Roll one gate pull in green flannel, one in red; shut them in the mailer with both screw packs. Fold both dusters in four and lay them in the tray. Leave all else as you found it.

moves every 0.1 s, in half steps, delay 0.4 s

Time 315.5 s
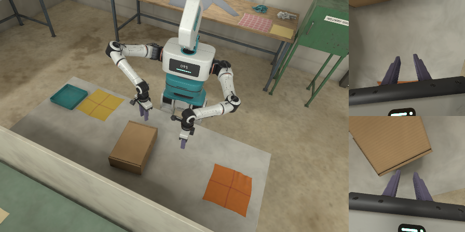C549 R469796502501600500439500579038e421704555 L533792449500600500529500596038e598735485

R506494458500534500500
R506494455498536501500
R507494452498536501500
R507494450500536500500
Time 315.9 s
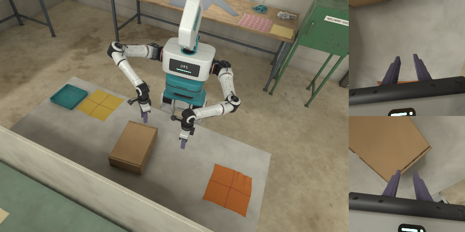C549 R469794495500600501463499593038e425703551 L533792449500600500529500596038e598735485

R506496445500536500500
R508498444500536500500
R509498443497534500500
R507498447497530500500
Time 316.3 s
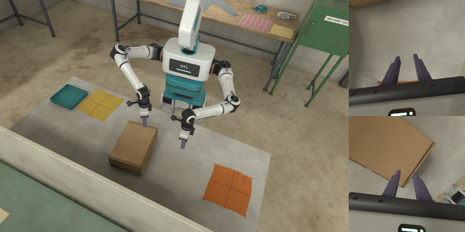C549 R471792484500600501492499600038e433703543 L533792449500600500529500596038e598734485

R506500458498522501500
R504500469500516500500
R502500483
R499500496498502501500
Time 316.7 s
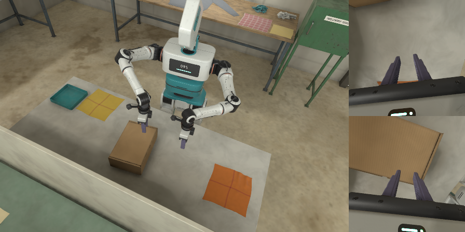C549 R473792472501600501519499598038e441706536 L533792448500600500529500596038e598734485

R500500500
hold
hold
hold
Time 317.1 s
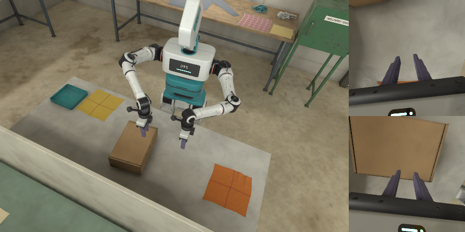C549 R473792467501600501529499596038e444708533 L533792448500600500529500596038e598735485

B500500502
B499500506
B499500513
B498500521
L502500499 B497500529
